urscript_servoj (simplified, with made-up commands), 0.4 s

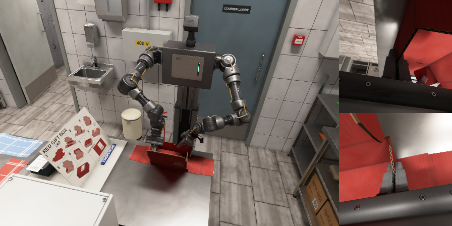R joints 84 11 -125 92 -48 -38 -12, 586 -116 942, 52 0 -85, 0 -100 0, 3. L joints 46 25 -65 95 -63 -20 46, 461 28 939, 3 -57 -82, 100 -1 4, 3. Torso joints 908. Base. Camera 1516 159 1930, -81 -16 -57, -21 98 4
right: servoj([1.4609, 0.1950, -2.1767, 1.6080, -0.8425, -0.6714, -0.2044])
right: rq_move(248)
left: servoj([0.8071, 0.4295, -1.1399, 1.6662, -1.1053, -0.3435, 0.8066])
left: rq_move(249)
set_torso([0.908])
set_base([0.000, 0.000, 0.0000])

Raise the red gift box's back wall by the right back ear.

right: servoj([1.3763, 0.2174, -2.1548, 1.6480, -0.8213, -0.8160, -0.2388])
right: rq_move(243)
left: servoj([0.8033, 0.4270, -1.1402, 1.6625, -1.0883, -0.3622, 0.7990])
left: rq_move(255)
set_base([0.000, 0.000, -0.0002])
